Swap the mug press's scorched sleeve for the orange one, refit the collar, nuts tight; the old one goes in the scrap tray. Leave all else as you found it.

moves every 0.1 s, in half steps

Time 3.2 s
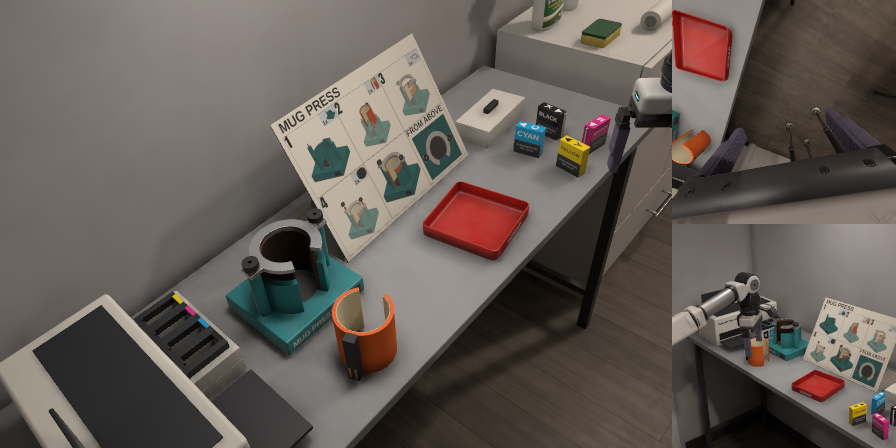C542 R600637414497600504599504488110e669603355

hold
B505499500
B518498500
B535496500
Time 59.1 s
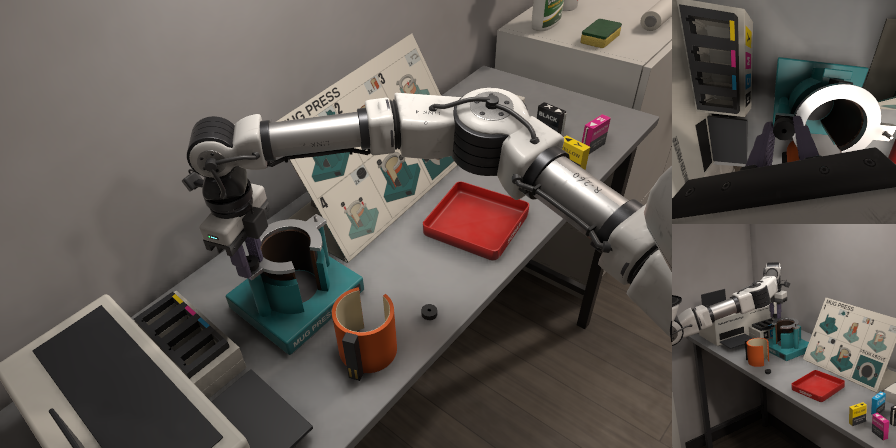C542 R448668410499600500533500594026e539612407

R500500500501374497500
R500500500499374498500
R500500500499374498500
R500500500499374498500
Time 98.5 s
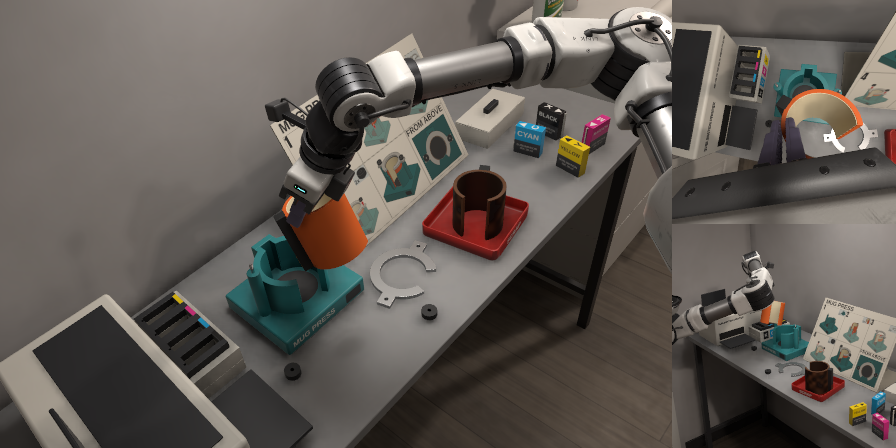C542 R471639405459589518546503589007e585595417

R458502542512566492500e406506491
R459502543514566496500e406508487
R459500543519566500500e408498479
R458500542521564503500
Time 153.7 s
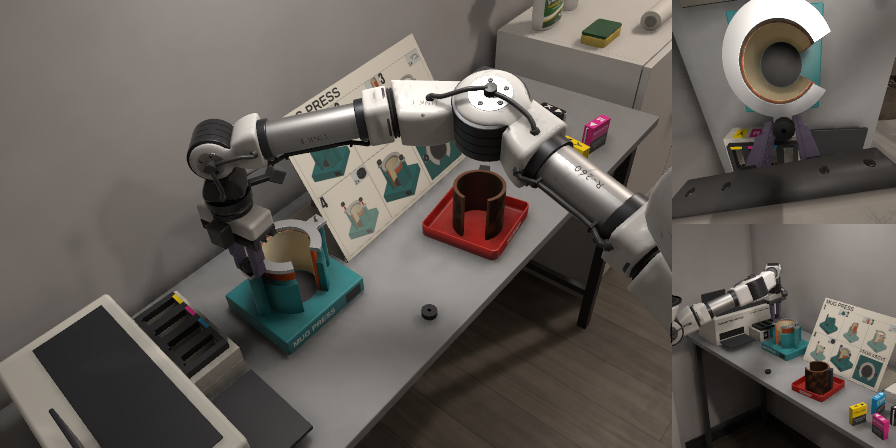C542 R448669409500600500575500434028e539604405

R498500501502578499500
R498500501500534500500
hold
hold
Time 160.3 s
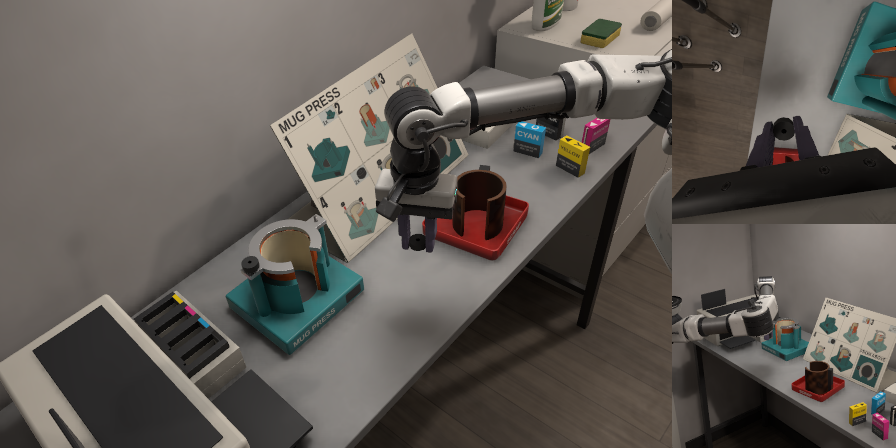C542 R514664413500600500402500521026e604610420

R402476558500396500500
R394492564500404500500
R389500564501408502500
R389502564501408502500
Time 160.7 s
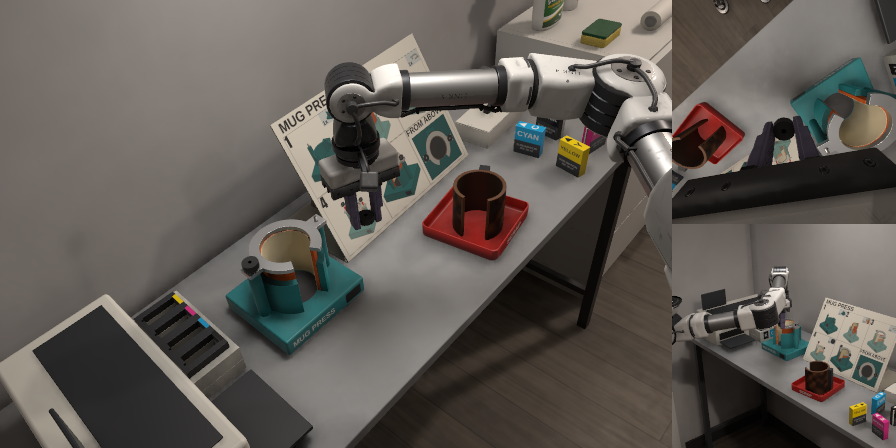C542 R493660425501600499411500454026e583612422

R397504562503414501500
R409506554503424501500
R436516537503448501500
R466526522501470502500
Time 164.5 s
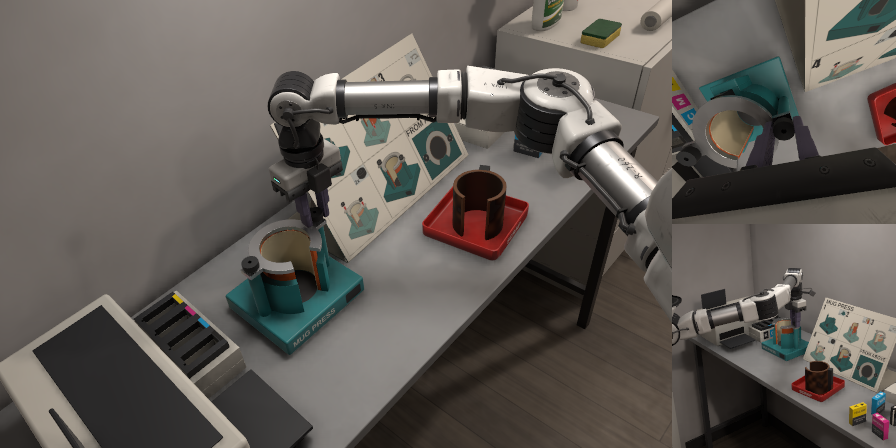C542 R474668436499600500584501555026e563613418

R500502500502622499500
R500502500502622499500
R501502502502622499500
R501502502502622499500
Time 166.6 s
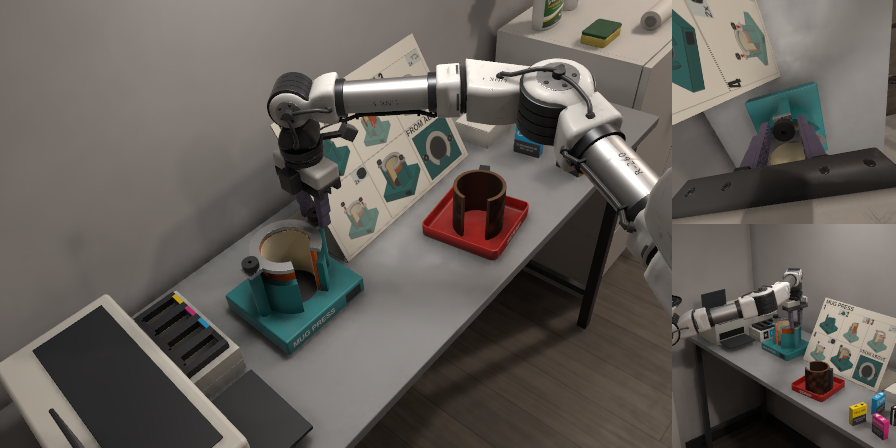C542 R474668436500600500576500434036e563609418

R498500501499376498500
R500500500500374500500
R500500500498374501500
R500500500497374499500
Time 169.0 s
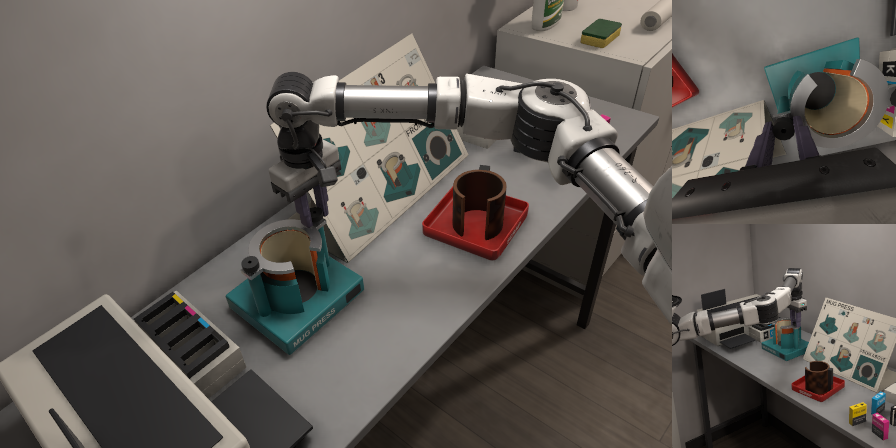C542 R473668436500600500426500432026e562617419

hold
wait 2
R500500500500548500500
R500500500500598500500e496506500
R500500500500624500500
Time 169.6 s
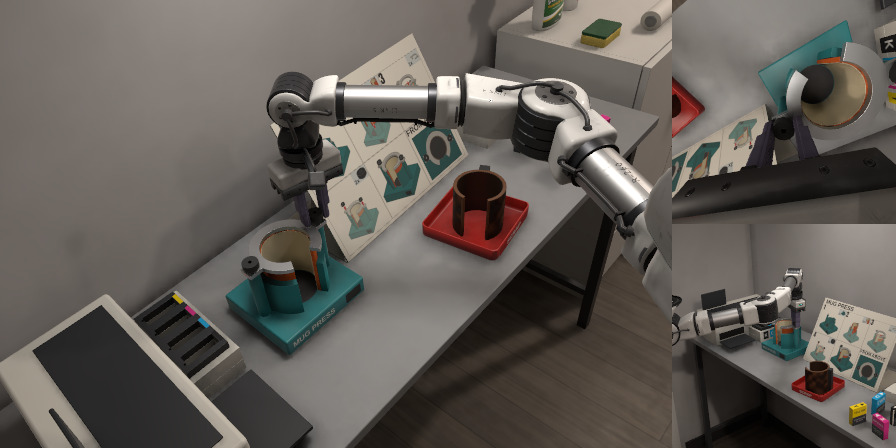C542 R473668437500600500409500459026e562617419

R500500500501624502500
R500500500503624501500
R498500501502626499500
R497500499503626501500
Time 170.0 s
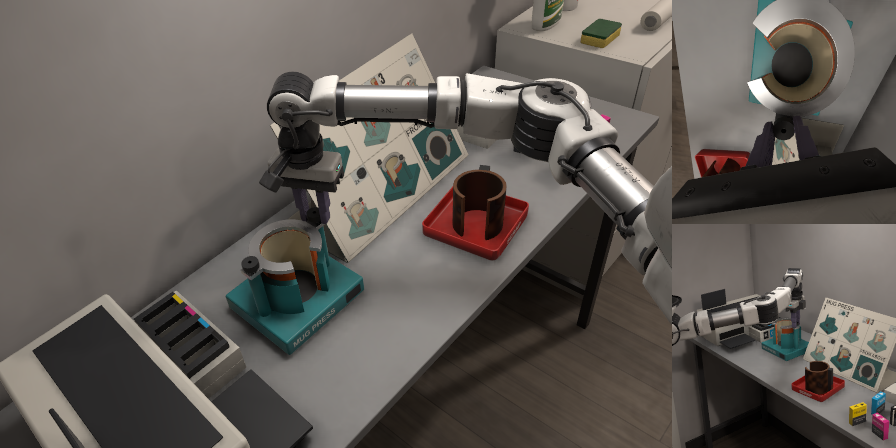C542 R474668437500600500410500543026e562617419

R497500499503626501500
R497500499501624502500
R497500502501624502500
R497500502503626501500
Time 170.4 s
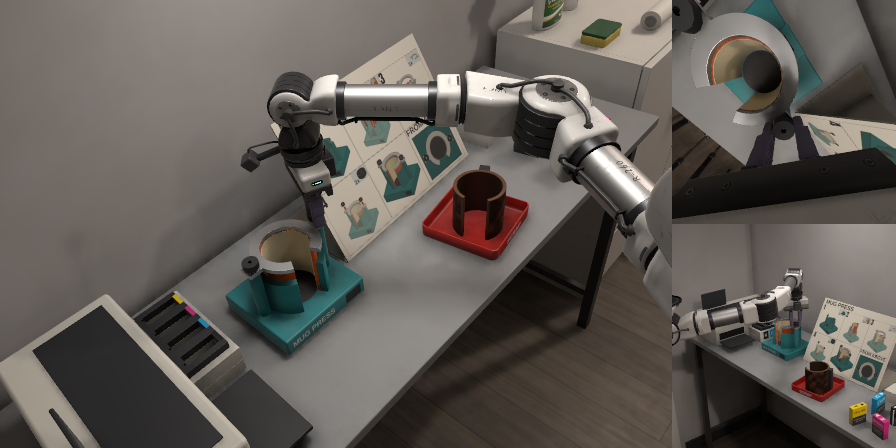C542 R474668436501600499475501597026e562615418

R497500502503626501500
R497500502503626501500
R497500502503626501500
R495500503504626500500
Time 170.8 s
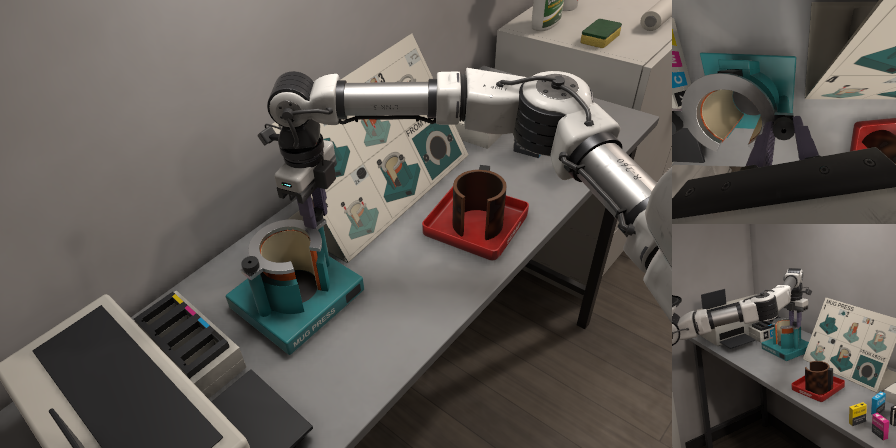C542 R474668436500600499558501581026e562614418

R496500505504624500500
R496500505504624500500
R498500504504626500500
R498500504504626500500
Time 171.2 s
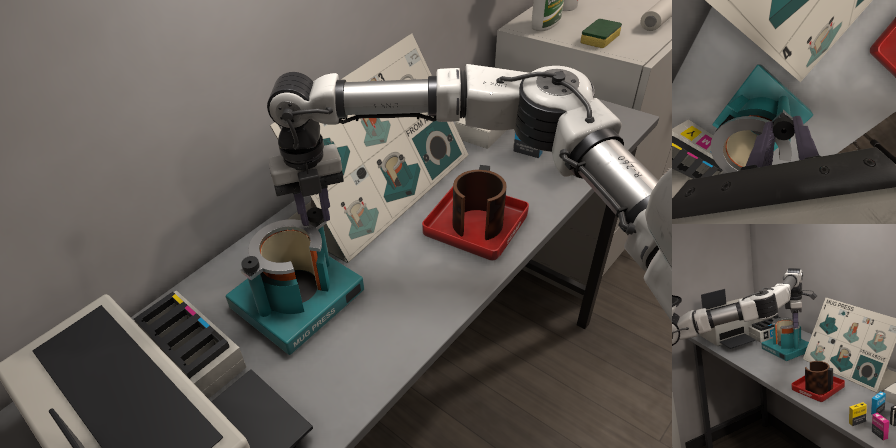C542 R473668436500600499600500508026e563612418

R499500506503626501500e497496499
R499500506503626501500
R499500506502626499500
R499500506503626501500
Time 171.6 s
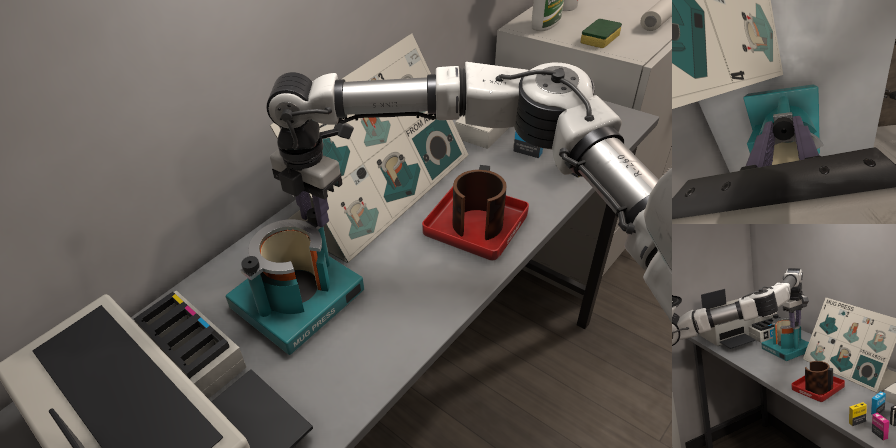C542 R473668436500600499570499429026e562610418

R500500504503618501510
R500500504502576499500
R500500504502532499500
hold
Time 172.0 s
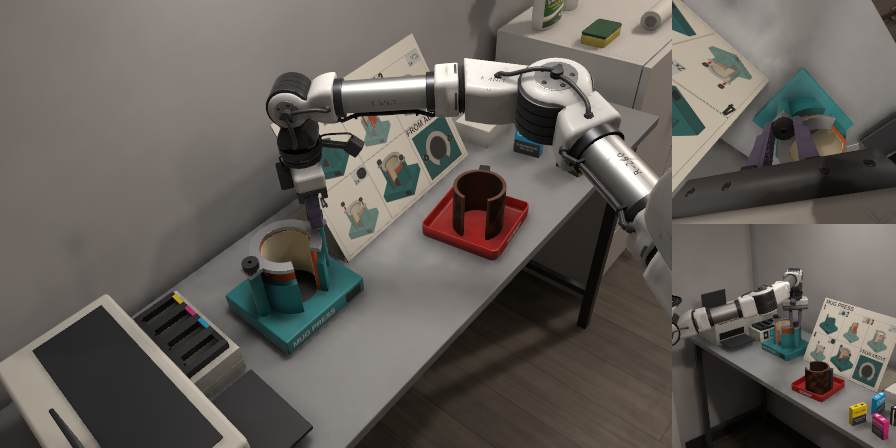C542 R473668436500600499522499402031e562609417

hold
hold
hold
hold
R500500500500452500500
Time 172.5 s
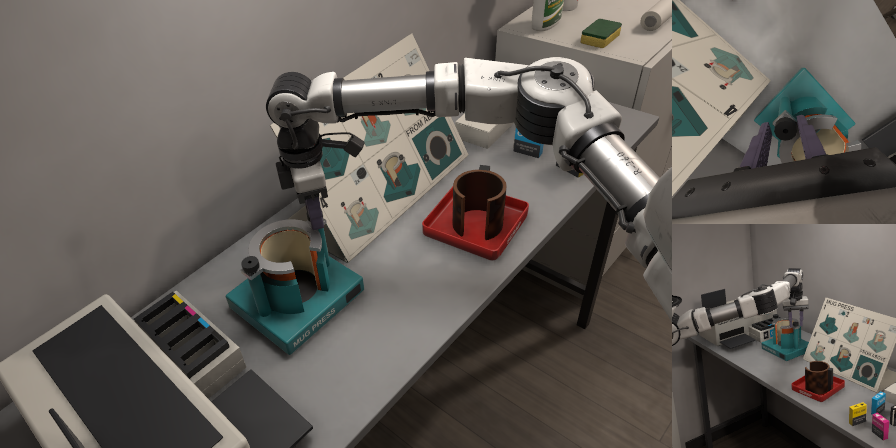C542 R473668437500600500523500403036e562609417

R500500500500404500500
R500500500500376500500
R500500500499374498500
R499500498499374498500
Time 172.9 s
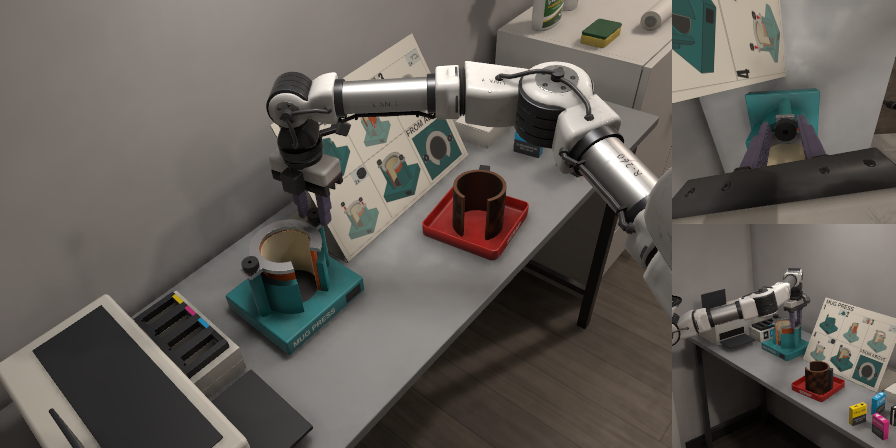C542 R473668437500600500588500452036e562610418

R499500498499376498500
R500500500498376501500
R500500500498374501500
R500500500500374500500
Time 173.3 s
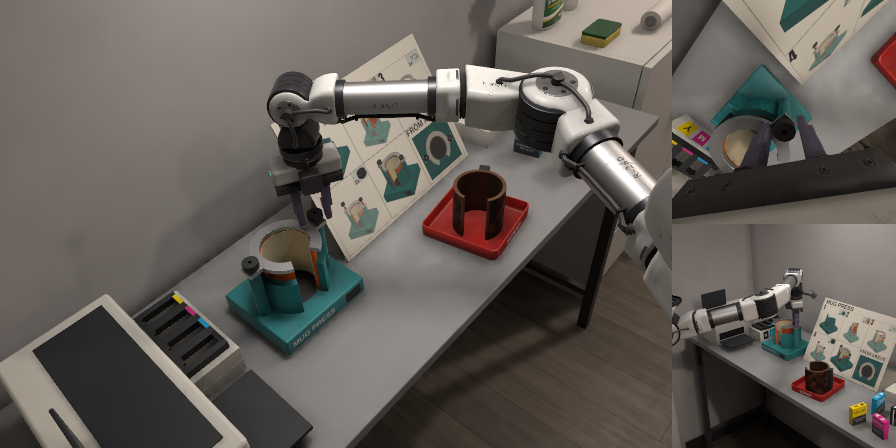C542 R473668437500600500593500537036e562612418

R500500500499374498500
R500500500499376498500
R500502500499376498500
R500500500500374500500
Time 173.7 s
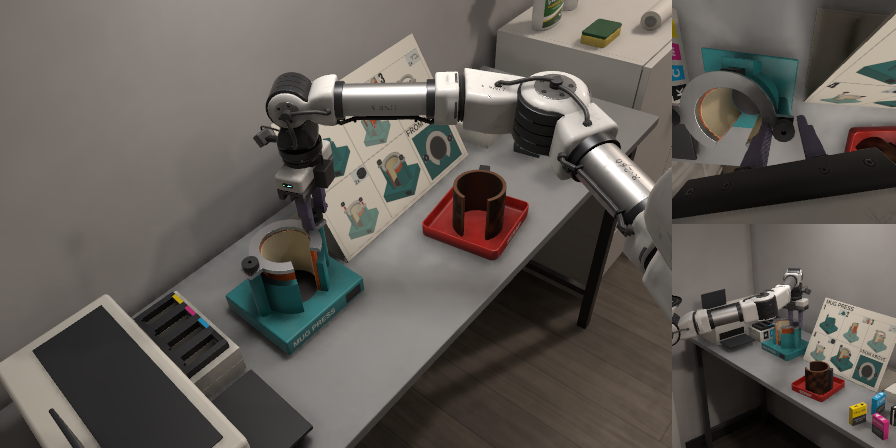C542 R473668437501600500532500595036e562614418

R500500500500374500500
R500500500498376501500
R500500500497376499500
R500500500499374498500
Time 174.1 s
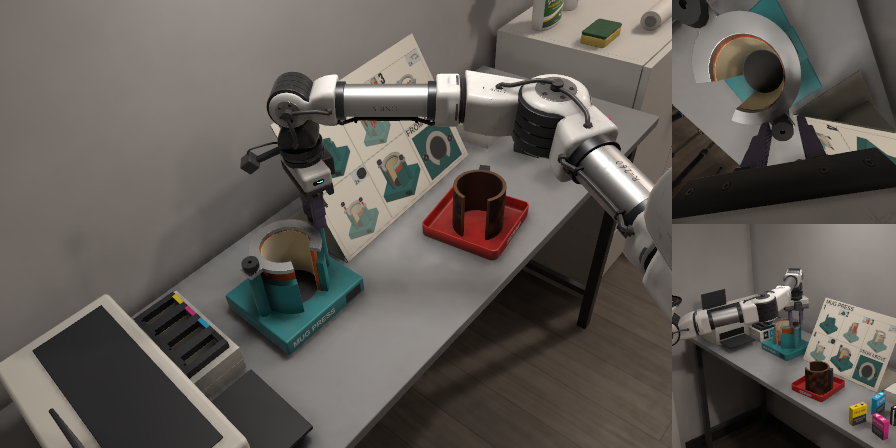C542 R473668437500600500448500585036e562615418

R500500500500374500500
R500500500500374500500
R500500500499376498500
R499500498499376498500
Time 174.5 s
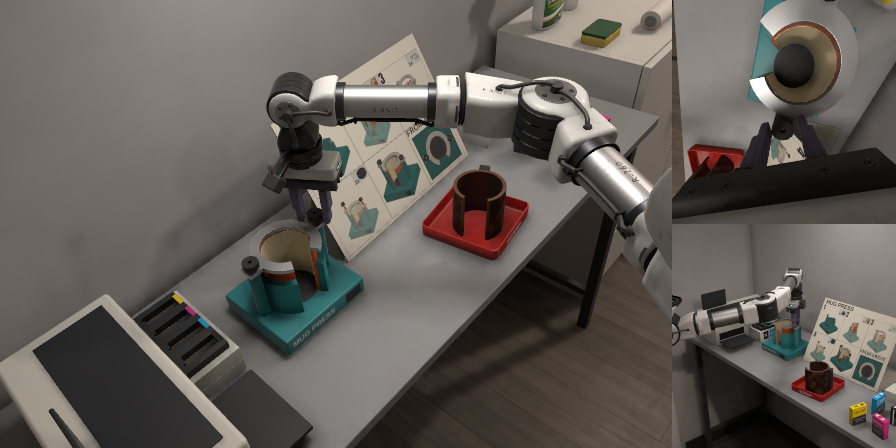C542 R473668436500600500401500515036e562616419

R500500500499376498500
R501500502499374498500
R500500500500382500464
R499500498498422501500
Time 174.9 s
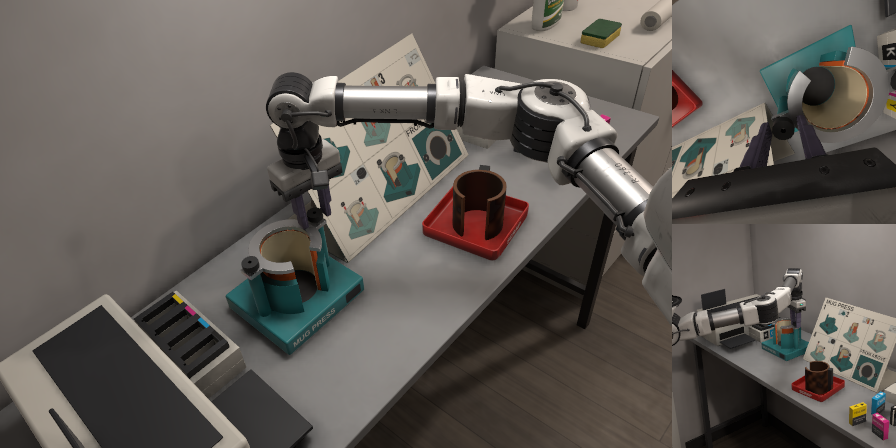C542 R473668436500600500422500437036e562617419

R500500500
hold
hold
hold
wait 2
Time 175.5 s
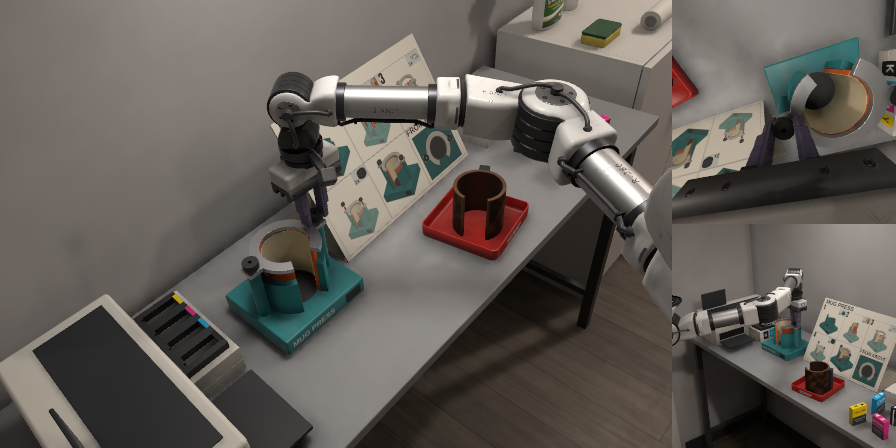C542 R473668436500600500426500433026e562617419

R500500500502548499500
R500500500502596499500e497500499
R500500500502622499500
R500500500502624499500
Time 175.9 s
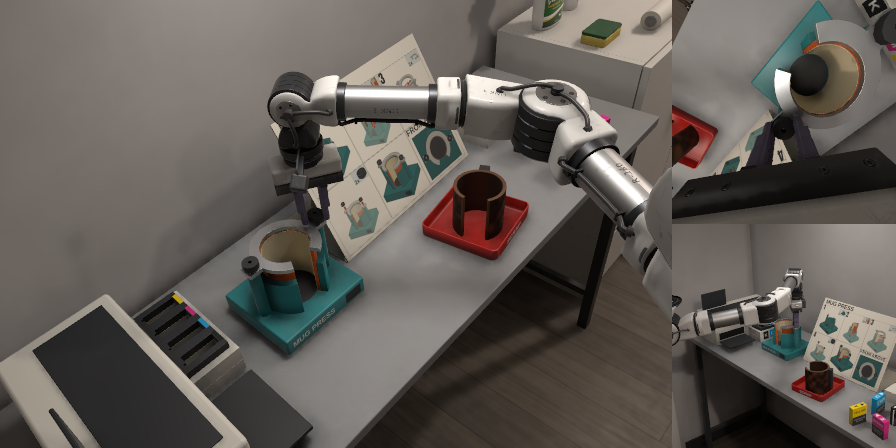C542 R473668437500600500401500490026e562617419

R500500500502626499500
R497500499502626499500
R497500499502626499500
R497500499503626501500
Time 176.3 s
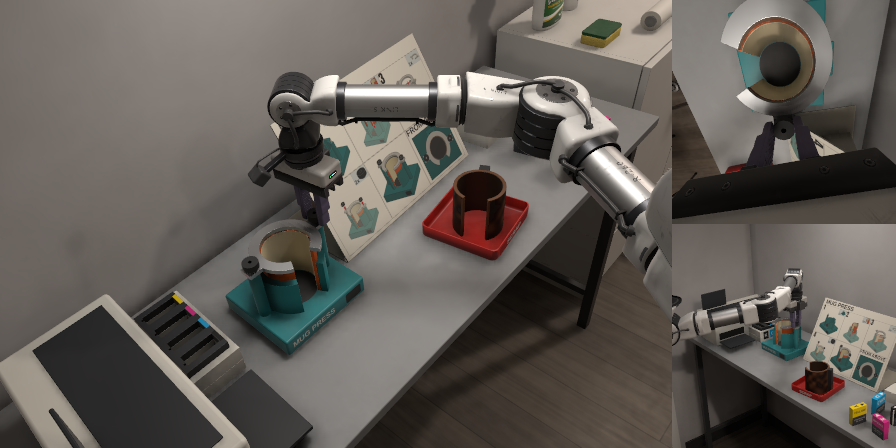C542 R474668436500600500429500570026e562616419

R497500499503624501500
R496500500503624501500
R496500500503626501500e497502499
R497500502503626501500
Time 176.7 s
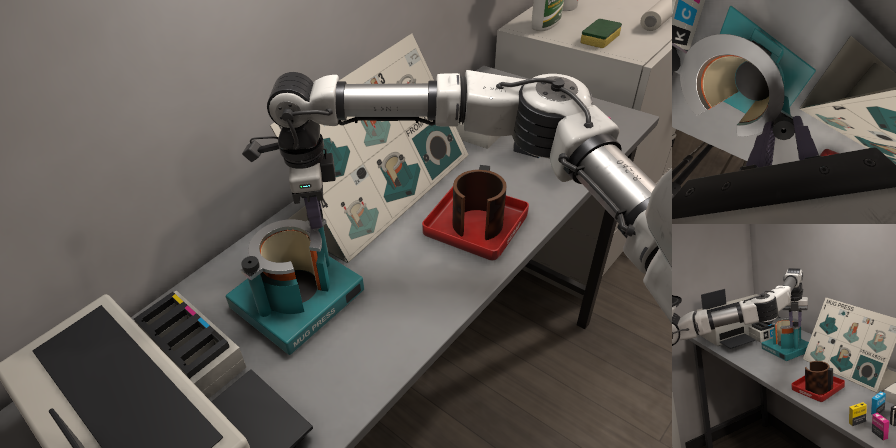C542 R474668436501600499508501600026e562615418

R497500502503626501500
R495500503503624501500
R495500503504626500500
R496500505504626500500
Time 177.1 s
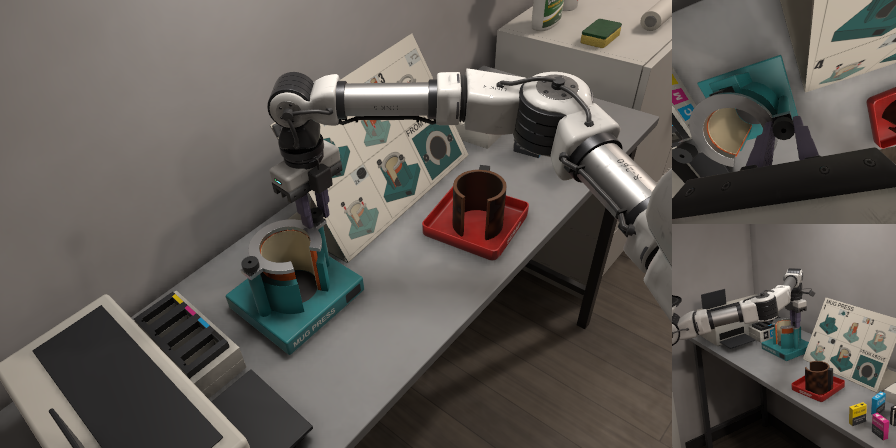C542 R474668436500600499581501558026e562614418

R496500505504626500500
R496500505504624500500
R498500504504626500500
R499500506503626501500
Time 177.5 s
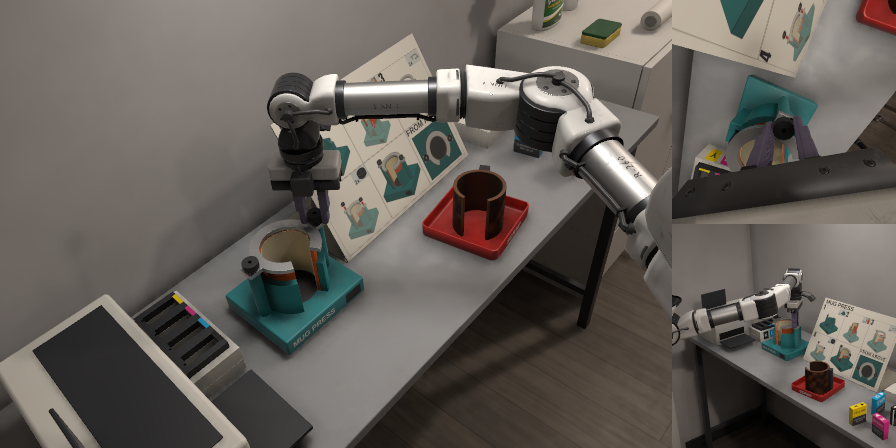C542 R473668436500600500597500475026e562612418

R499500506503626501500
R499500506503626501500
R499500506503626501500
R500500504503618501510
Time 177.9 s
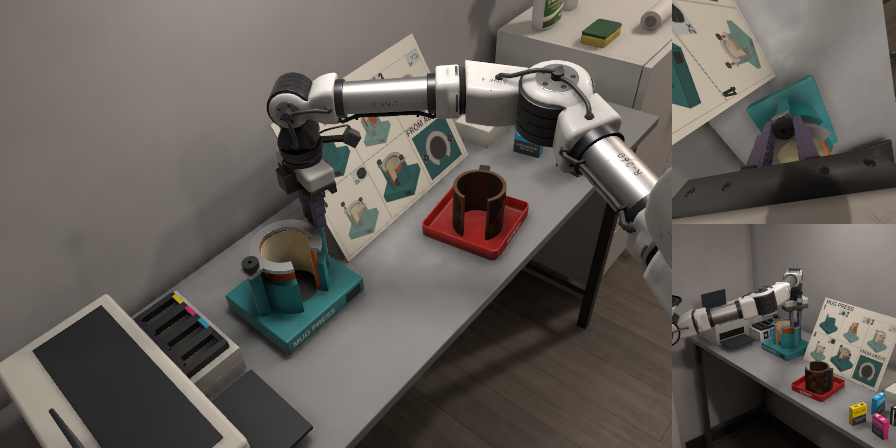C542 R473668436500600499544499410026e562610418

R500500504502576499500
R500500504502532499500
hold
hold
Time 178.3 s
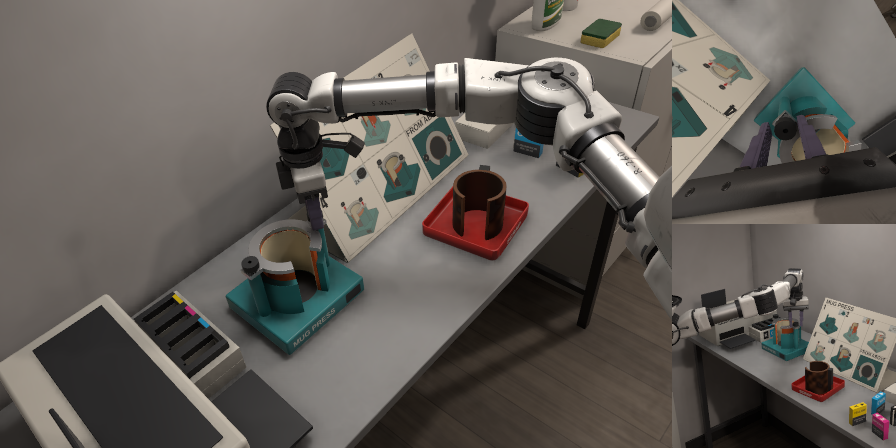C542 R473668437500600500521500402036e562609417

hold
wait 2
R500500500500452500500
R500500500500404500500
R500500500500376500500
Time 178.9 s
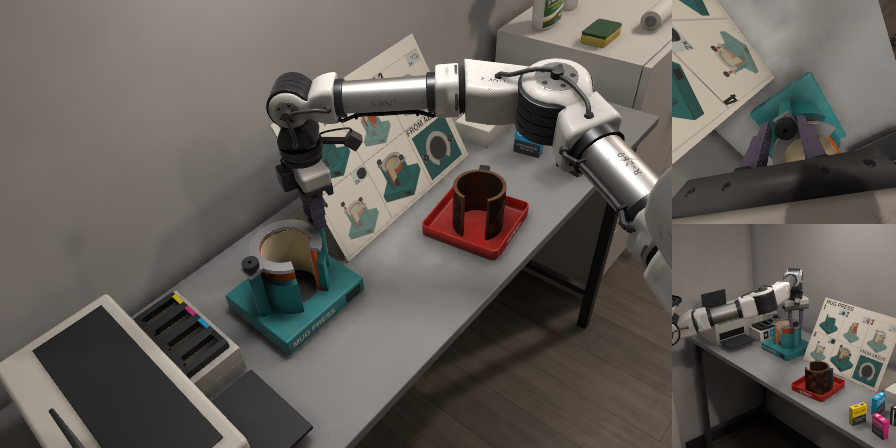C542 R473668437500600500550500414036e562609418

R500500500499374498500
R500500500499374498500
R499502498499376498500
R500502500500376500500
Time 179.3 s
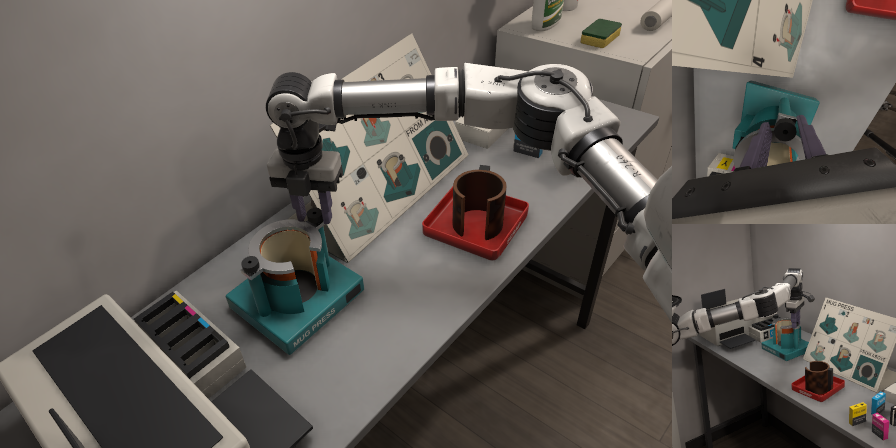C542 R473668437500600500599500483036e562611418

R500500500500374500500
R500498500498374501500
R499500498497374499500
R500502500499376498500
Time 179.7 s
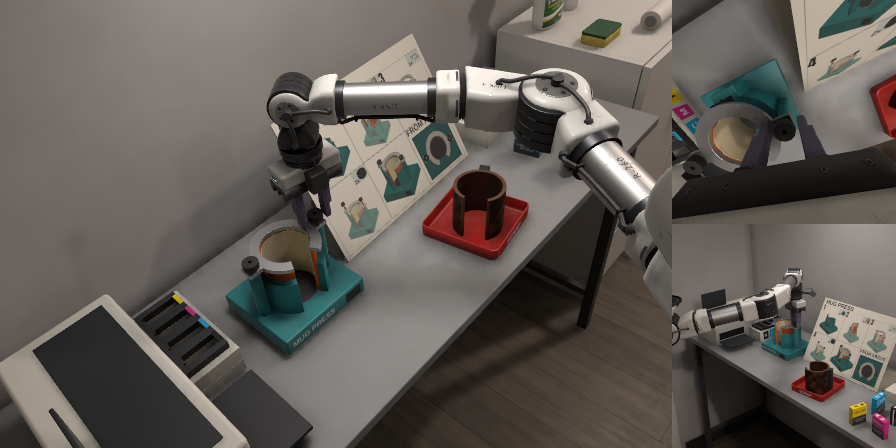C542 R473668437500600500576500565036e562613418

R500500500500376500500
R500500500500374500500
R500500500500374500500
R500500500499374498500
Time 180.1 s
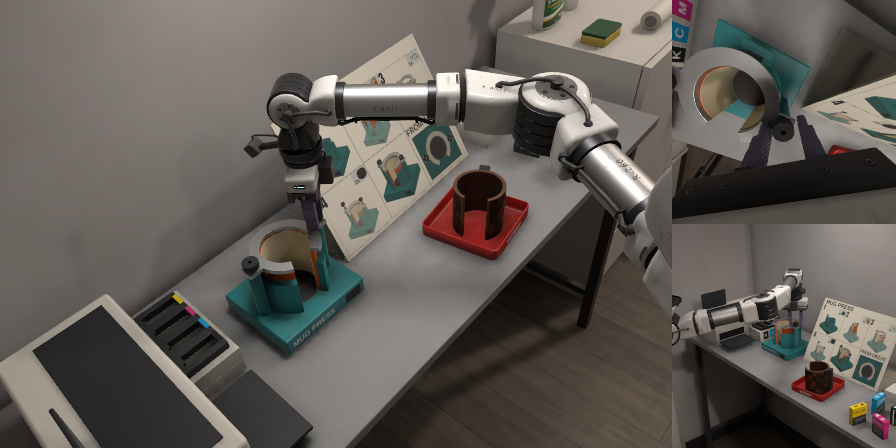C542 R473668436500600500499500600036e562614418

R500500500499376498500
R500500500499376498500
R500500500499376498500
R500500500497374499500
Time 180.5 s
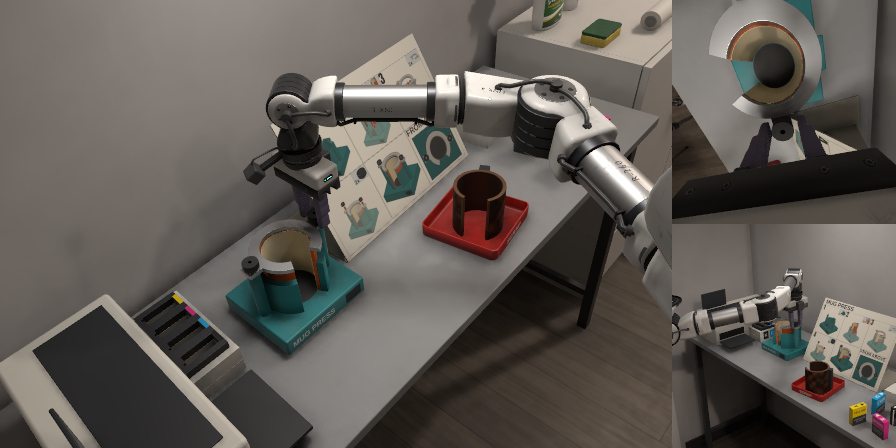C542 R473668437500600500423500564036e562615418

R500500500497374499500
R500500500498374501500
R500500500500376500500
R500500500500376500500
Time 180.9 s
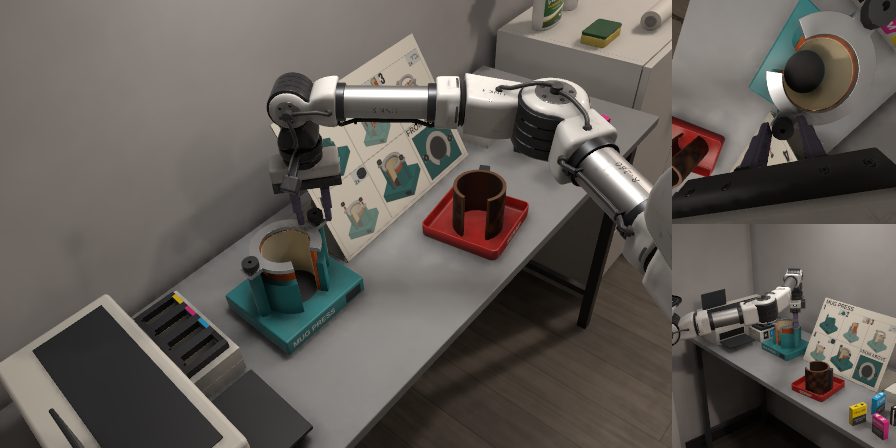C542 R473668437500600500402500482036e562616419

R500500500499382498464
R500500500499422498500
R500500500500468500500
hold
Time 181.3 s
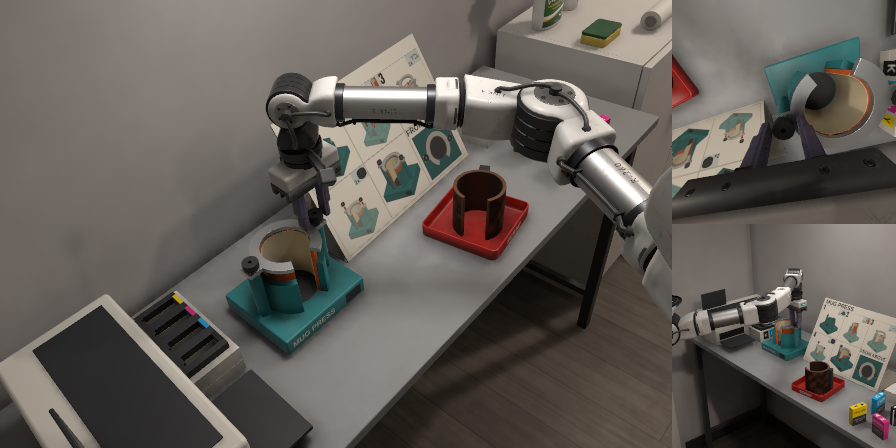C542 R473668436500600500426500432029e562617419

hold
hold
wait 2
R500500500500548500500e500506500
R500500500500598500500
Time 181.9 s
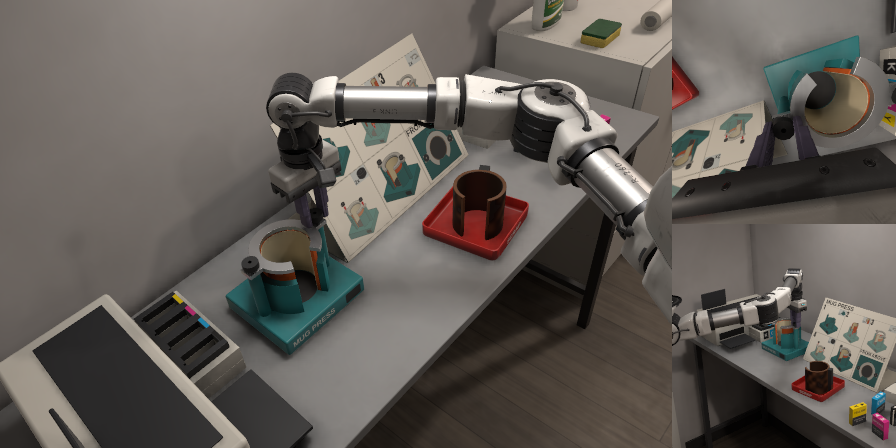C542 R473668437500600500420500440026e562617419

R500500500501624502500
R500500500501624502500
R499500498503624501500
R497500499503626501500
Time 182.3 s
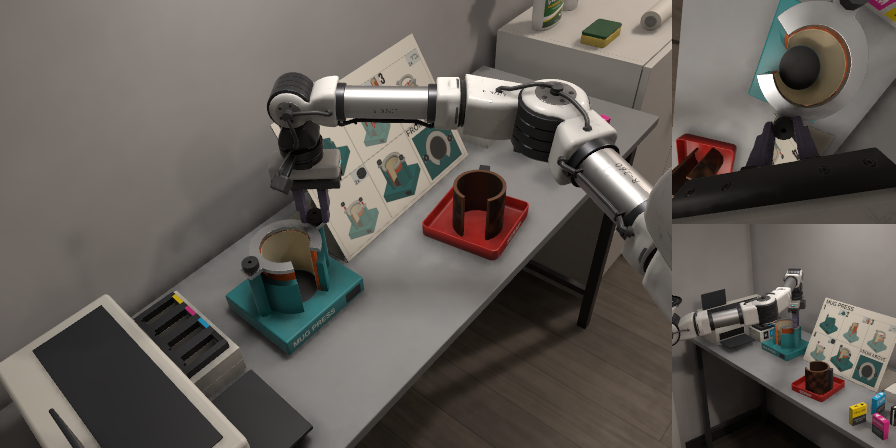C542 R474668437500600500403500522026e562617419

R497500499503626501500
R497500499501626502500
R497500499501624502500
R496500500503624501500
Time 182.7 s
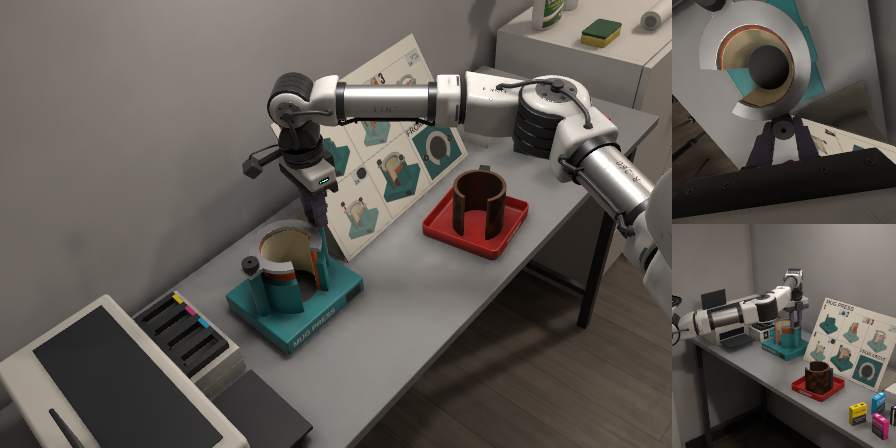C542 R474668436501600499455501589026e562615418

R496500500503624501500e502498499
R496500500504626502500
R495500503504626502500
R495500503503626501500
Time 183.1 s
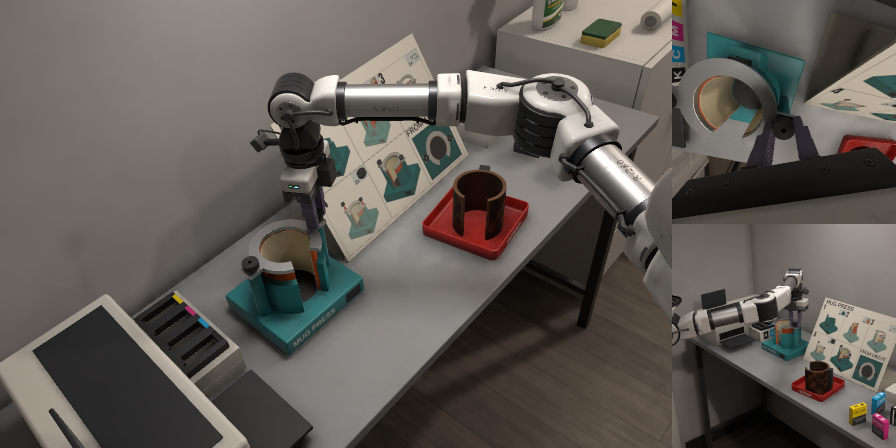C542 R474668436500600499539501592026e562615418

R495500503504626500500
R496500505504626500500
R496500505504624500500
R496500505504624500500
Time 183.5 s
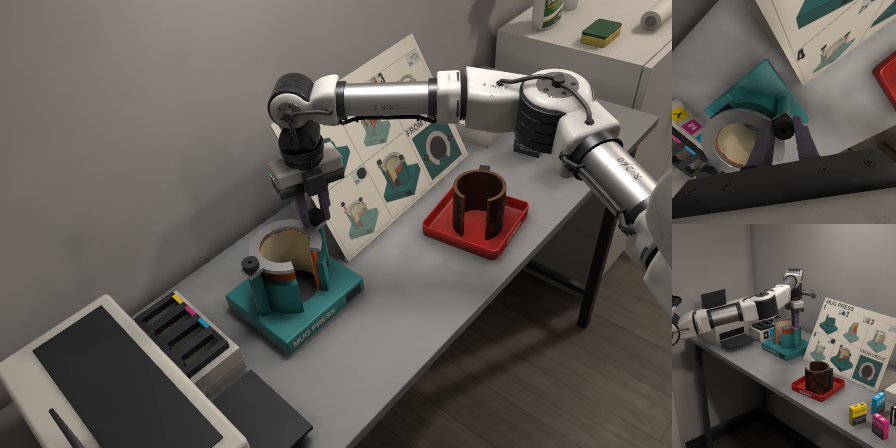C542 R474668436500600499596500529026e563613418

R496500505504626500500
R499500506503626501500
R499500506503626501500e497494499
R499500506503626501500
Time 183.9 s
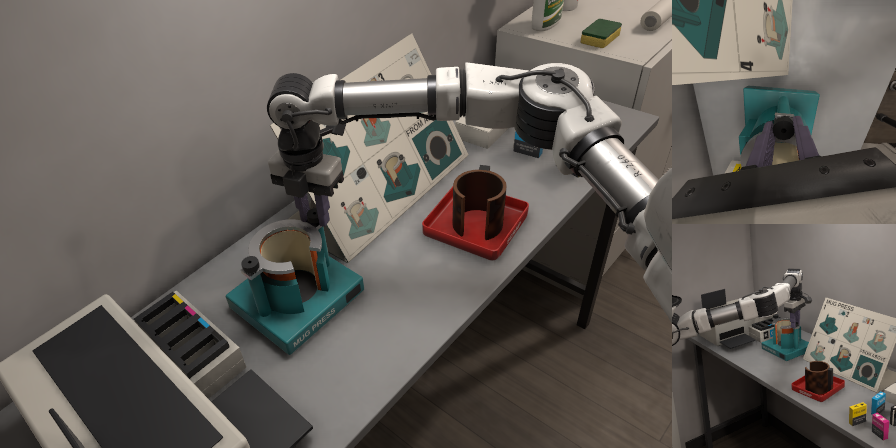C542 R473669436500600499584500446026e562611418

R499500506503626501500
R500500504503618501510
R500500504502578499500
R500500504502532499500
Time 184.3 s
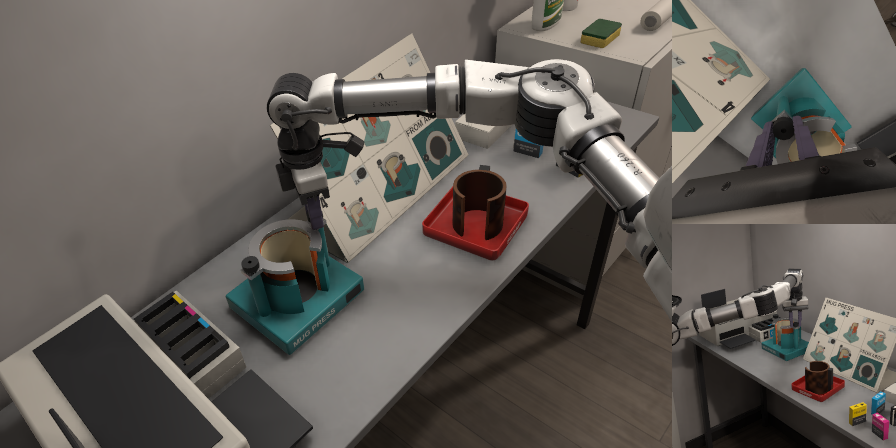C542 R473669436500600499524499403026e562609418

hold
hold
hold
hold
hold
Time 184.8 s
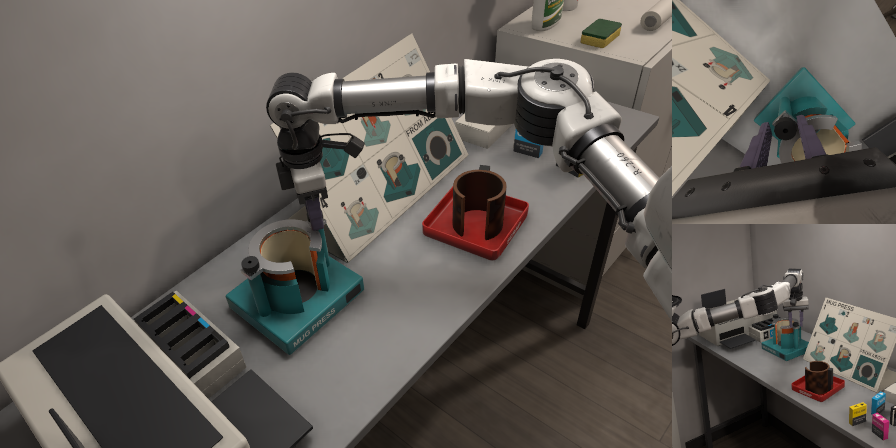C542 R473669437500600500521500402036e562609417

R500500500500452500500
R500500500500404500500
R502500499500378500500
R500500500500376500500
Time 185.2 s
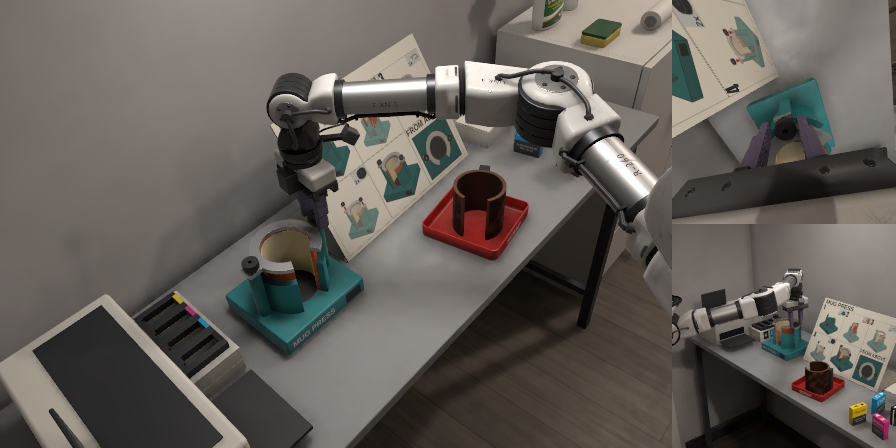C542 R473669437500600500568500426036e562610418

R500500500499374498500
R500500500499374498500
R500500500499376498500
R500500500500376500500
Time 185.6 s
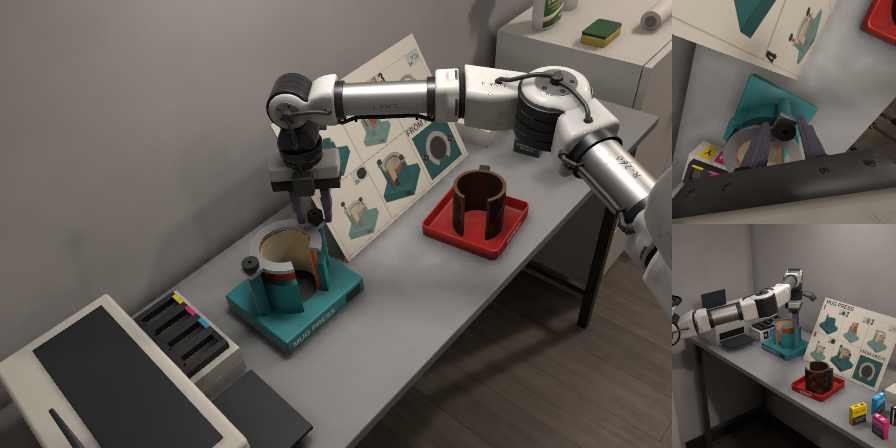C542 R473668437500600500600500504036e562612418

R499500498500376500500
R500502500499374498500
R500500500499374498500
R500500500497376499500
